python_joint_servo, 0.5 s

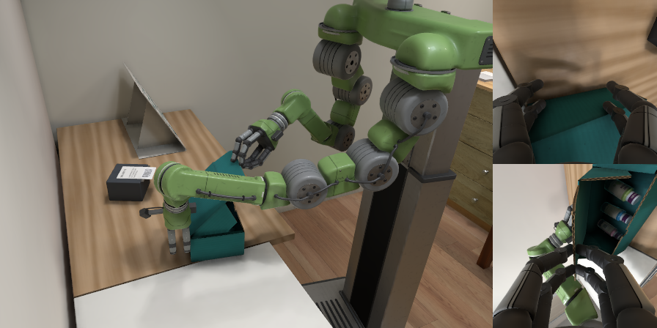R joints -28 -44 48 129 158 82 -10, 435 0 223, 78 44 -44, -49 0 -87, 0, tips 19 -6 146, 18 7 146, -18 5 147, -18 -4 146. L joints -4 26 38 39 160 126 -126, 621 53 53, -1 -41 -91, -2 -91 41, 96, tips 19 56 147, 18 -56 146, -18 -56 147, -18 56 146. Torso joints 674. Base. Camera 670 936 773, -23 -84 -50, -97 25 2
right.servo_j([-0.495, -0.765, 0.837, 2.244, 2.756, 1.426, -0.180])
right.gripper.move(0.000)
right.move_thumb(0.019, -0.006, 0.146)
right.move_index(0.018, 0.007, 0.146)
right.move_middle(-0.018, 0.005, 0.147)
right.move_ring(-0.018, -0.004, 0.146)
left.servo_j([-0.078, 0.449, 0.666, 0.688, 2.795, 2.196, -2.202])
left.gripper.move(0.096)
left.move_thumb(0.019, 0.056, 0.147)
left.move_index(0.018, -0.056, 0.146)
left.move_middle(-0.018, -0.056, 0.147)
left.move_ring(-0.018, 0.056, 0.146)
torso.move(0.674)
base.move(0.000, 0.000, 0.000)

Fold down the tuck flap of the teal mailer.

right.servo_j([-0.720, -0.768, 0.827, 2.164, 2.360, 1.465, -0.061])
right.move_thumb(0.019, 0.015, 0.133)
right.move_index(0.018, -0.023, 0.127)
right.move_middle(-0.018, -0.029, 0.125)
right.move_ring(-0.018, 0.028, 0.125)
left.servo_j([-0.078, 0.448, 0.667, 0.690, 2.794, 2.197, -2.195])
left.move_middle(-0.018, -0.056, 0.146)
